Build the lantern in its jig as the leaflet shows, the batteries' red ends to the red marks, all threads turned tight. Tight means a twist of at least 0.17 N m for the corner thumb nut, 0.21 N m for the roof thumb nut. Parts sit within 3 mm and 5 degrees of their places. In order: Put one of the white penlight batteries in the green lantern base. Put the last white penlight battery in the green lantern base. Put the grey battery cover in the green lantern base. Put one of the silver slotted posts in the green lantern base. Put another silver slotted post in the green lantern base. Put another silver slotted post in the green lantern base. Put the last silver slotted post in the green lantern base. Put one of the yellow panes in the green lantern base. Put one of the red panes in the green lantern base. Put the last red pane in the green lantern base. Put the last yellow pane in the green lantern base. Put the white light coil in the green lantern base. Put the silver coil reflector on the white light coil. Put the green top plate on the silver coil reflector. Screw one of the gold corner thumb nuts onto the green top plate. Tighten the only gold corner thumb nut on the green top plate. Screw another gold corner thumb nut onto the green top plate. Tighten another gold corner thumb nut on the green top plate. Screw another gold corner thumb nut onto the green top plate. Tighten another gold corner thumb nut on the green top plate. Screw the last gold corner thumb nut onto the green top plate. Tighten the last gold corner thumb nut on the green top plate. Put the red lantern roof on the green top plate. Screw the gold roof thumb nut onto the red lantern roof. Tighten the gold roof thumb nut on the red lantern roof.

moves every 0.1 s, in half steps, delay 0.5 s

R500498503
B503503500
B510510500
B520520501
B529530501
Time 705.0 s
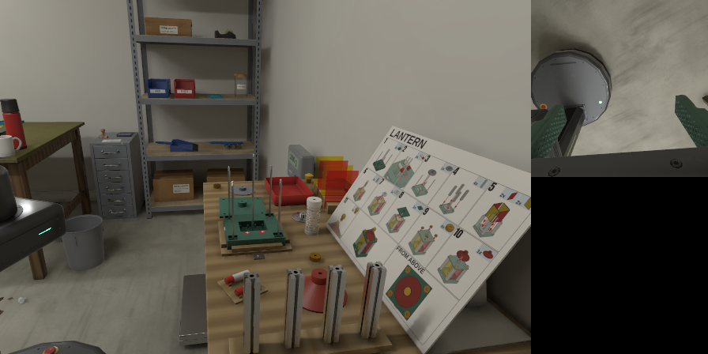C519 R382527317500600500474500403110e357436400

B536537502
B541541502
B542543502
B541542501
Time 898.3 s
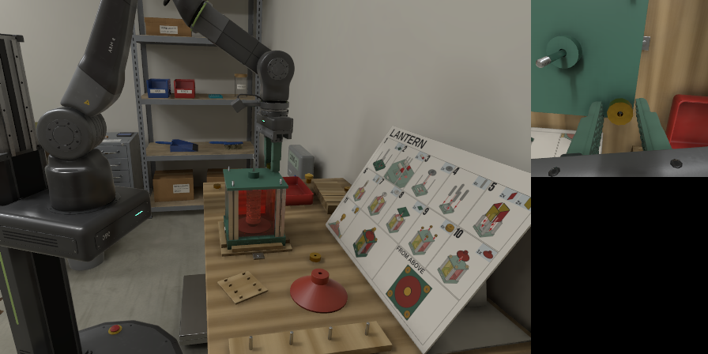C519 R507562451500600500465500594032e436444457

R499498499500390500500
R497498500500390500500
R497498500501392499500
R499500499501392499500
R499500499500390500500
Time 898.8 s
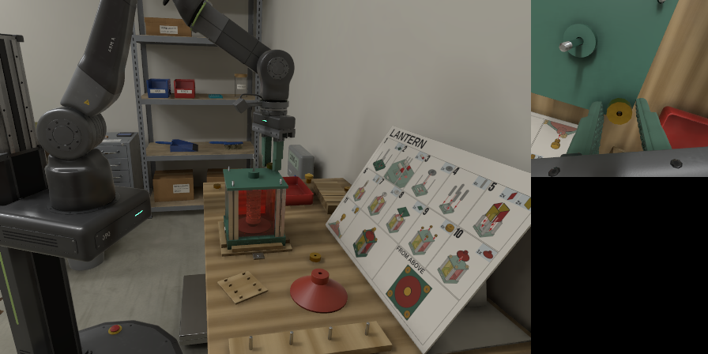C519 R507561451500600500435500576032e436444457

R497498500500390500500
R497498500500392500500
R499498499500392500500
R500500500500392500500
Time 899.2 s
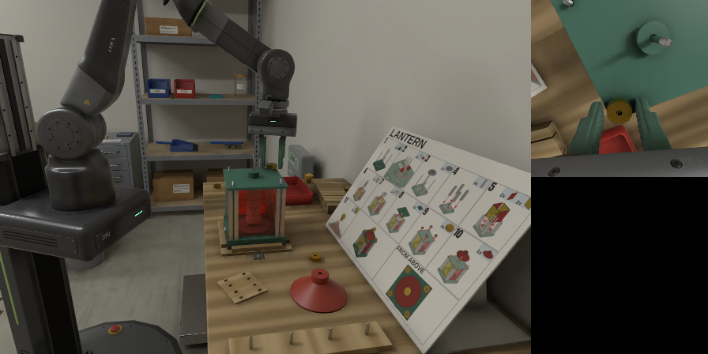C519 R507561451500600500400500503032e436443457

R497500500501390499500
R497498500501390499500
R499498499500392500500
R499498499500392500500
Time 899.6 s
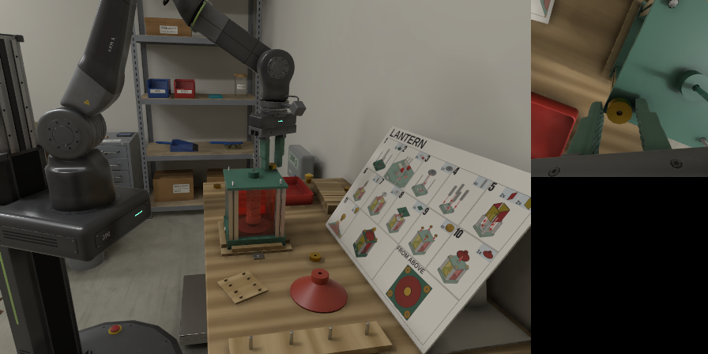C519 R507561451500600500430500428032e436444457

R497500500500390500500
R497498500500390500500
R497498500501392499500
R499498499501392499500
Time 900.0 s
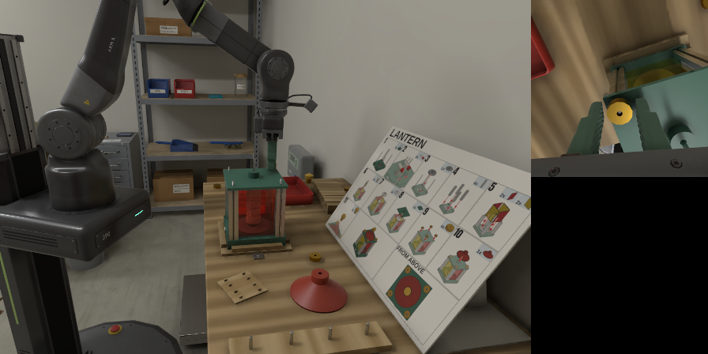C519 R507561451500600501516501401032e436444457

R499500499499392499500
R497500500499390499500
R497498500500390500500
R499498499500392500468
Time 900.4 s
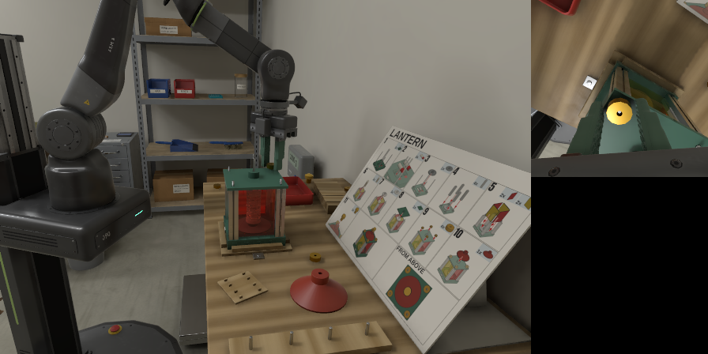C519 R507561451499600500578501437032e436444457

R499498499501392499500
R497498500501398499500
R497498500500434500500
R497500500500480500500
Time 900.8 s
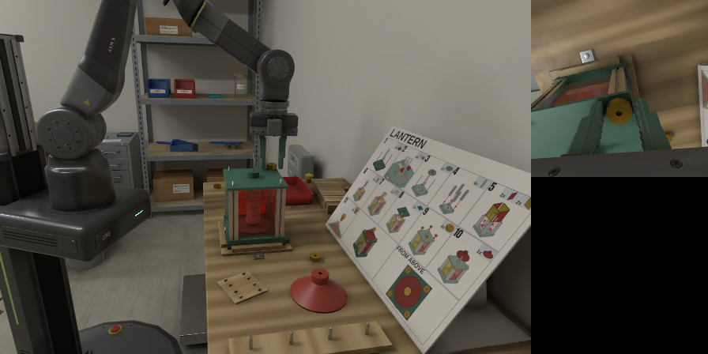C519 R507561451500600500597500525032e436444457

R497500500500538500500
R497500500500586500500
R497500500500606500500
R497500500500610500500
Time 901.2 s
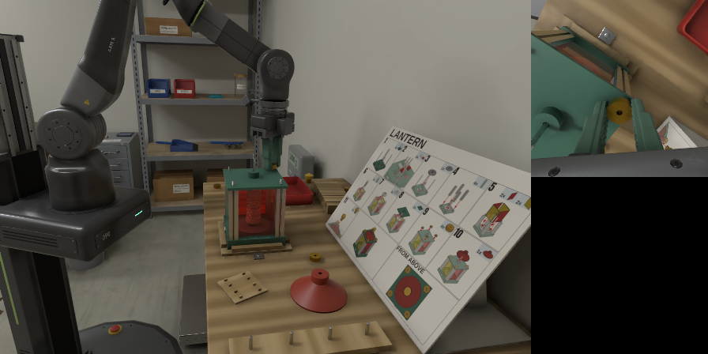C519 R507561451500600500558500582023e436443457

R497500500500610500500
R497500500501610501500
R499500501501610501500
R499500501499610501500
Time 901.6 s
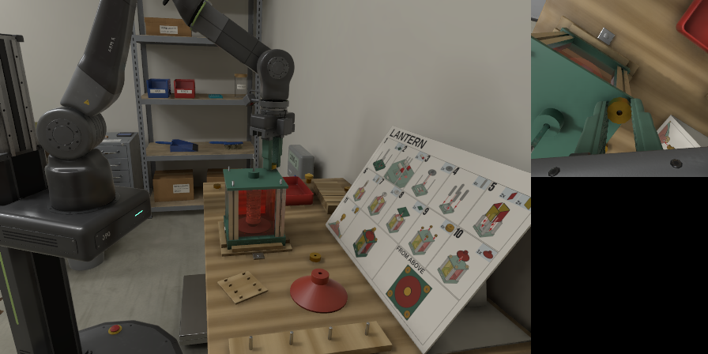C519 R507561451500600500580500559022e436443457

R499500501500610500500
R499500501500610500500
R500500500500610500500
R500500500500610500500
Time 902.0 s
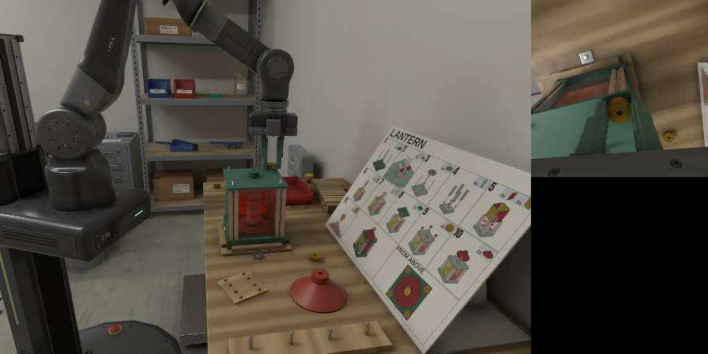C519 R507561451500600500600500490022e436443457

R500500500500608500500
R500500500500608500500
R500500500500610500500
R500500500500610500500
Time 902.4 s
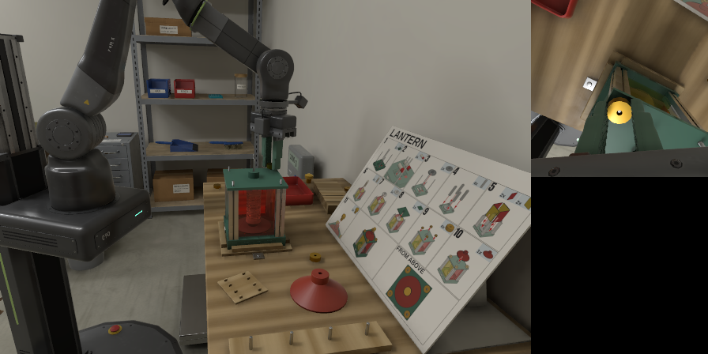C519 R507561451500600500559500420022e436443457

R499500499500610500500
R499500499500610500500
R499500499500610500500
R499500499500610500500
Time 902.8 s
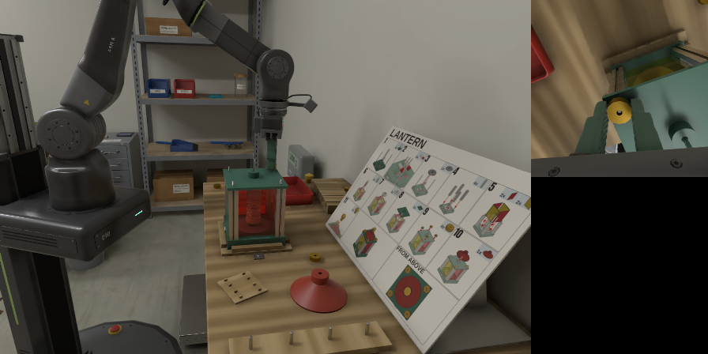C519 R507561451500600500481500402022e436444457

R499500499500610500500
R499500499500610500500
R499500499500610500500
R499500499500610500500
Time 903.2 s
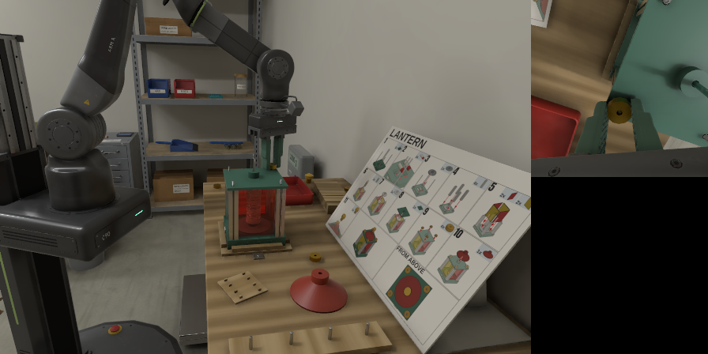C519 R507561451500600500414500449022e436444457

R499500499500610500500
R499500499500602500510
R497500500500564500500
hold
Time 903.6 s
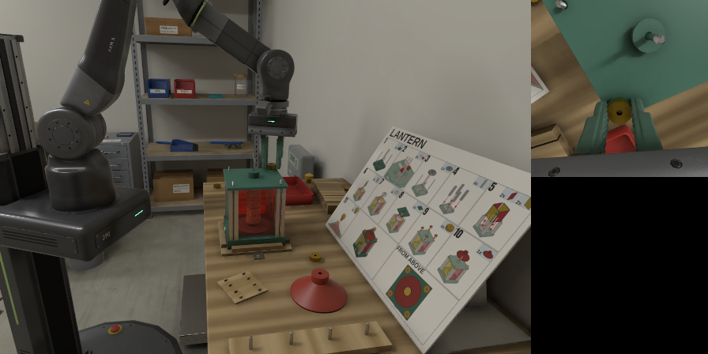C519 R507561451500600500404500529022e436444457

R497500500500504500500
R499498499
hold
hold
